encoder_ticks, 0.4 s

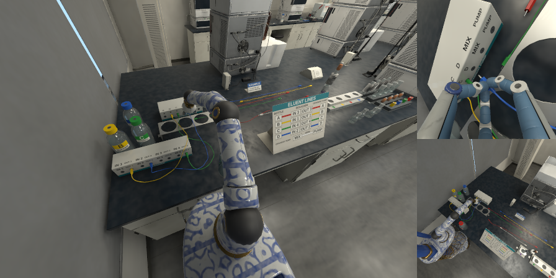R joints 17 59 32 61 -46 34 -154, 808 -24 104, 58 -3 -81, -81 3 -58, 1, tips 0 -4 139, 10 2 143, -11 3 142. Torso joints 496. Base. Camera 14 123 718, 62 -23 -75, -35 -94 0
2242,2716,2411,2746,1527,2433,297,1,0,-4,139,10,2,143,-11,3,142,496,0,0,2048

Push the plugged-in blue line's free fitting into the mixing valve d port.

2179,2851,2429,2532,1529,2480,227,17,0,8,130,-18,-10,118,17,-9,120,496,0,0,2048
